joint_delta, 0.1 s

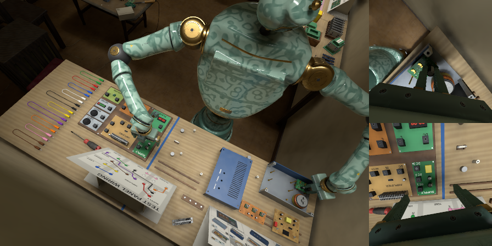R joints 56 62 -75 110 95 -93 75, 394 -313 130, 0 1 -100, 0 100 1, 110. L joints 29 82 -64 90 97 -60 -39, 316 539 61, 1 0 -100, 90 43 1, 16. Torso joints 399. Base. Camera 691 -104 1034, -45 -7 -89, -33 94 10

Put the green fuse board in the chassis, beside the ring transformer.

L496496499493502510490484 B500500500
